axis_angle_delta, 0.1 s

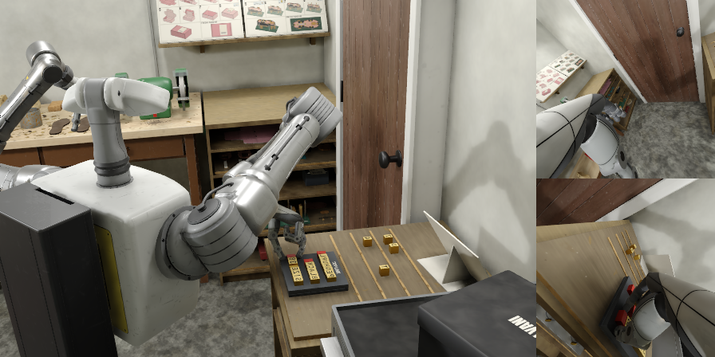R 496 -57 48, -36 -39 -85, 73 -68 0, 15, tips 15 29 134, 17 73 135, 7 49 68, -11 47 60. L 381 558 338, 0 0 -100, -100 0 0, 104, tips 9 10 133, 25 -112 135, 6 -113 135, -11 -113 131. Camera -527 -882 823, 70 60 -39, 64 -77 -5

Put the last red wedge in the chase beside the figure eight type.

right position: 0.0 -0.1 1.3; rotation: 0.50 -0.83 -0.23 0.1; gripper: 1.7; thumb: 0.0 0.0 0.0; index: 0.0 0.3 0.1; middle: 0.0 0.0 0.0; ring: 0.0 -0.1 0.0
left position: 0.0 0.0 0.0
